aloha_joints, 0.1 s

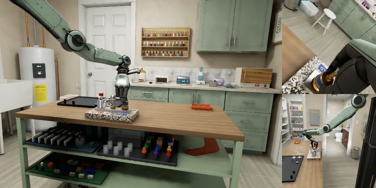R joints 25 43 37 -26 -107 135, 546 -324 917, 0 0 -100, -95 -32 0, 15, tips 20 32 148, 20 78 150, 8 54 76, -13 52 68. Torso joints 796. Base. Camera -402 -769 1143, 93 34 -17, 34 -94 2
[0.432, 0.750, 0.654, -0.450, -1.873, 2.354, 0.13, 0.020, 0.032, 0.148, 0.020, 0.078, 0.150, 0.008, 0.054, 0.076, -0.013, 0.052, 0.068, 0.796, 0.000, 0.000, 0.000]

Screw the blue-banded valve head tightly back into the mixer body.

[0.433, 0.750, 0.652, -0.454, -1.861, 2.327, 0.01, 0.020, 0.039, 0.146, 0.021, 0.071, 0.148, 0.008, 0.053, 0.077, -0.013, 0.052, 0.068, 0.796, 0.000, 0.000, 0.000]
